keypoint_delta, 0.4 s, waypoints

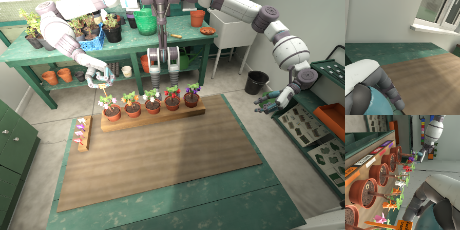R -346 492 592, 19 57 -80, 97 -2 22, 13, tips 24 35 133, 26 80 135, 9 56 79. L 457 624 585, -73 65 21, 27 0 96, 21, tips 21 -29 154, 22 -87 155, 9 -54 93. Base. Camera 733, -1 76 64, 100 1 0

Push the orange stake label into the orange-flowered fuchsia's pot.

R590541524515496499490497494t500507498i501492497m500500500 L500500500499500495501500504t500500500i500500500m500500500 B500500500
